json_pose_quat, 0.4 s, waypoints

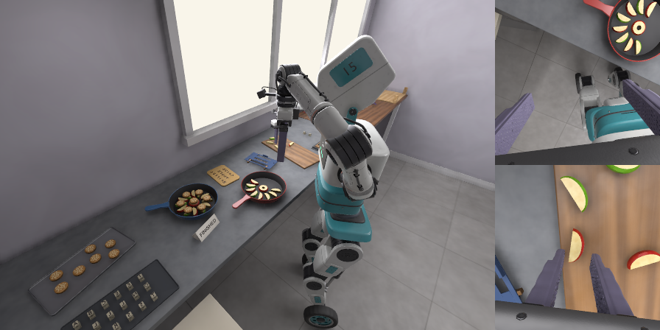R 349 -551 936, 0 1 -100, -82 -58 -1, 37. L 326 164 1294, 0 0 -100, 0 -100 0, 128. Base. Camera 328 895 1718, 14 -81 -57, -99 -17 0
{"right": {"position": [0.349, -0.551, 0.936], "rotation": [0.005, -0.889, 0.459, 0.000], "gripper": 0.037}, "left": {"position": [0.326, 0.164, 1.294], "rotation": [0.000, 1.000, 0.000, 0.000], "gripper": 0.128}, "base": [0.000, 0.000, 0.000]}

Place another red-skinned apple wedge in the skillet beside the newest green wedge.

{"right": {"position": [0.348, -0.550, 0.890], "rotation": [0.004, -0.889, 0.458, -0.001]}, "left": {"position": [0.325, 0.164, 1.294]}}
